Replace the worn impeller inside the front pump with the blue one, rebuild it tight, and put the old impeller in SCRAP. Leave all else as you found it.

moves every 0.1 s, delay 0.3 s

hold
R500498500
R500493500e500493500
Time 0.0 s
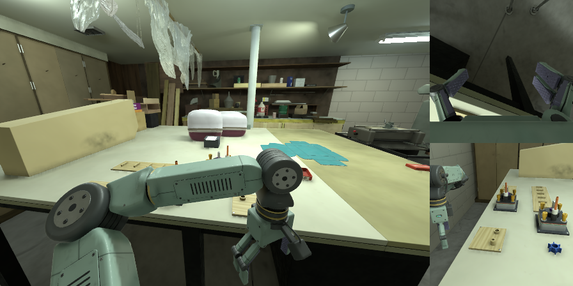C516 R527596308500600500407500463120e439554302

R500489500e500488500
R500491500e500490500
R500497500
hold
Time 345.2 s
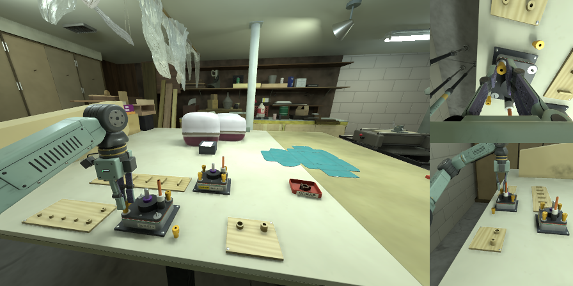C516 R429574336500600500506500600018e411552257

R499500501500554500500e501498501
R500500501500554500500e500499501
R500500501500554500500e500500501
R500500501500554500500e501499501
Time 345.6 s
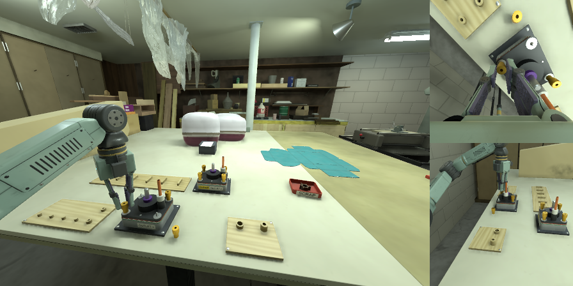C516 R429574336500600500578500563018e411554258

R500500502500554500500e501499501
R500500502500554500500e500500501
R500500501500555500500e500499500
R501500501500555500500e500500500
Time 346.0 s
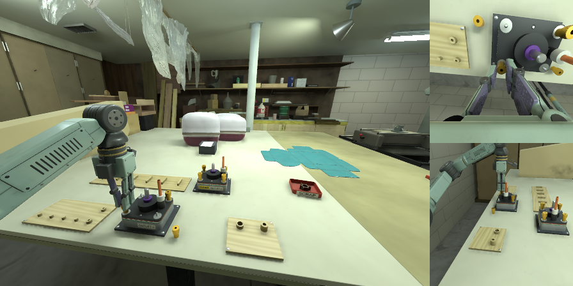C516 R429574336500600500599500485018e411554258

R501500501500555500500e500501500
R501500501500554499500e501499500
R501500501500555499500e501498500
R501500501500555500500e500499500
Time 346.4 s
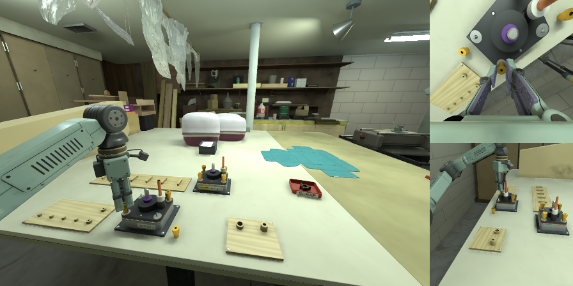C516 R429574337499600500556500417018e411554259

R501500501500555500500e500500501
R501500500500555500500e500500501
R501500500500556500500e500500500
R501500500500554500500e500499500
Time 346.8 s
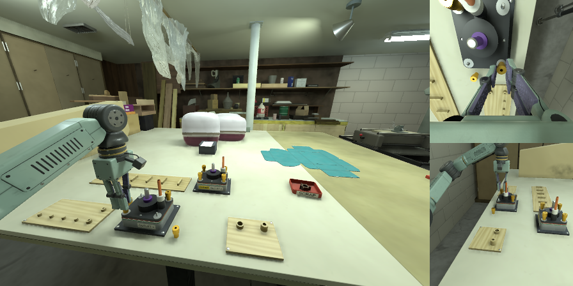C516 R429574337500600500477500403018e411554258

R501500500500553500500e501498500
R501500500500551500500e500500500
R501500500500532500500
R501500500500512500500
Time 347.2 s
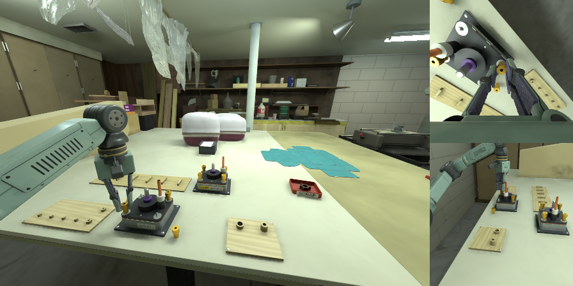C516 R429574337500600500413500451018e411554258

hold
hold
R500500500500498500510
R500500500500494500505
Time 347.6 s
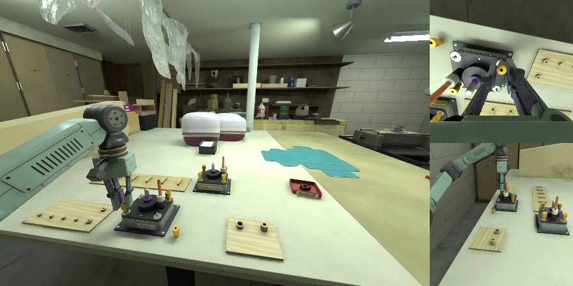C516 R429574337500600500400500498018e410555259

R500500500500476500500
R500500500500457500500e507482491
R500499500500449500500
R500499499500447500500
